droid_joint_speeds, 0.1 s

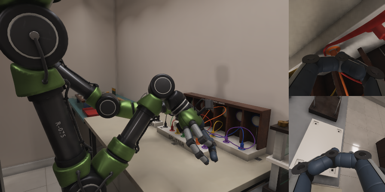R joints 0 6 135 148 103 -57, 447 -389 176, -9 -81 -58, -90 -18 39, 0, tips 0 -4 143, 12 -22 97, -12 25 147. L joints -20 44 50 124 52 96, 848 39 41, 58 -10 -81, 59 73 34, 0, tips 0 8 144, 12 21 97, -12 -12 143. Torso joints 552. Base. Camera 77 -690 419, 49 85 -19, 87 -50 0

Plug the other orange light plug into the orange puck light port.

[0.00, 0.00, 0.00, 0.00, 0.00, 0.00, 1.00, 0.000, 0.000, 0.000, 0.000, 0.000, 0.000, 0.000, 0.000, 0.000, 0.00, 0.00, 0.00, 0.00, 0.00, 0.00, 1.00, 0.000, 0.020, 0.010, 0.000, 0.000, 0.000, 0.000, 0.020, -0.010, 0.000, 0.000, 0.000, 0.00]
